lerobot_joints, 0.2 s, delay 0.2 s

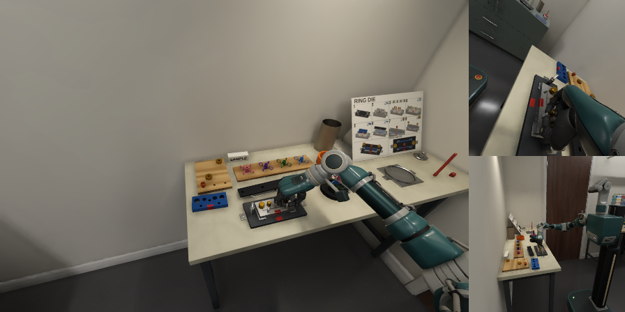R joints 25 60 -19 98 99 -81 -61, 472 -268 35, 2 6 -100, 21 98 7, 0, tips 17 36 106, 19 55 108, 7 44 67, -10 41 60, -22 40 55. Torso joints 618. Base. Head -11 38. Camera 137 -22 553, 77 -15 -62, -19 -98 0
{"j1.pos": 25.0, "j2.pos": 60.2, "j3.pos": -19.2, "j4.pos": 98.1, "j5.pos": 99.2, "j6.pos": -80.5, "j7.pos": -60.5, "grip.pos": 0, "thumb_x.pos": 17.5, "thumb_y.pos": 35.5, "thumb_z.pos": 106.4, "index_x.pos": 18.7, "index_y.pos": 55.0, "index_z.pos": 107.7, "middle_x.pos": 6.6, "middle_y.pos": 44.3, "middle_z.pos": 67.2, "ring_x.pos": -9.7, "ring_y.pos": 41.5, "ring_z.pos": 60.4, "little_x.pos": -21.8, "little_y.pos": 40.1, "little_z.pos": 54.5, "t1.pos": 618.4, "forward.pos": 0.0, "left.pos": 0.0, "turn_left.pos": 0.0, "pan.pos": -11.2, "tilt.pos": 37.9}

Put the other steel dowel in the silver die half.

{"j1.pos": 24.4, "j2.pos": 59.8, "j3.pos": -19.4, "j4.pos": 97.7, "j5.pos": 98.8, "j6.pos": -80.0, "j7.pos": -61.2, "grip.pos": 0, "thumb_x.pos": 17.8, "thumb_y.pos": 37.7, "thumb_z.pos": 105.7, "index_x.pos": 18.9, "index_y.pos": 52.6, "index_z.pos": 106.5, "middle_x.pos": 6.6, "middle_y.pos": 44.4, "middle_z.pos": 67.4, "ring_x.pos": -9.8, "ring_y.pos": 41.0, "ring_z.pos": 59.9, "little_x.pos": -21.6, "little_y.pos": 40.1, "little_z.pos": 54.5, "t1.pos": 618.4, "forward.pos": 0.1, "left.pos": 0.0, "turn_left.pos": 0.0, "pan.pos": -11.0, "tilt.pos": 38.0}
